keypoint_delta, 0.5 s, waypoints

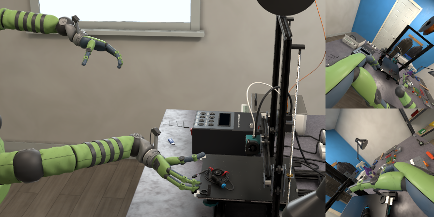R 99 831 1518, 94 32 -11, -12 0 -99, 51, tips 87 14 130, 23 80 144, 6 79 144. L -239 573 1951, 23 48 -85, -93 -14 -34, 118, tips 15 27 141, 23 -110 144, 6 -110 144. Camera 1732, -1 36 93, 100 1 0

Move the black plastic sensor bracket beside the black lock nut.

R504510499498500483502501518t484519508i500500500m500500500 L500500500500500500500500500
